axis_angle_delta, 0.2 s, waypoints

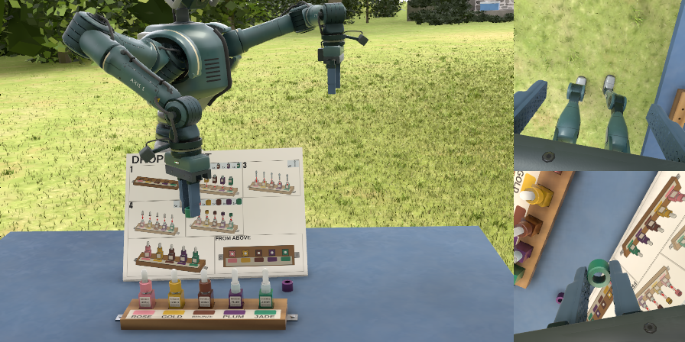R 233 -605 184, 1 0 -100, -76 64 -1, 23. L 460 62 350, 0 0 -100, 0 -100 0, 110. Base. Camera 697 -1875 612, -23 94 -25, 97 23 -4

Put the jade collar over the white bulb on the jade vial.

right position: 0.0 0.0 0.0; rotation: -0.52 0.84 -0.12 0.2; gripper: 1.4
left position: 0.0 0.0 0.0; rotation: -0.34 0.94 -0.02 0.1
base: 4.3 -0.3 5.3
